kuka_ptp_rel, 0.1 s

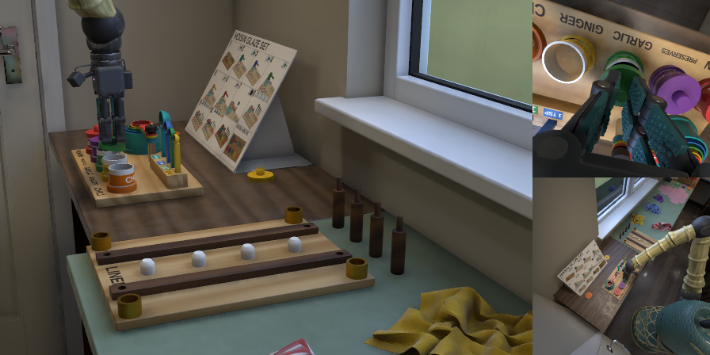R joints 156 20 15 127 -40 -39 48, 585 -207 102, 2 0 -100, 16 99 0, 14. Torso joints 504. Base. Camera 89 -1734 497, 47 83 -30, 87 -50 0

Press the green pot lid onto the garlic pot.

PTP_REL {A1 0.54, A2 -0.70, A3 -0.60, A4 1.06, A5 -0.83, A6 1.97, A7 0.88}
GRIP(8.8)
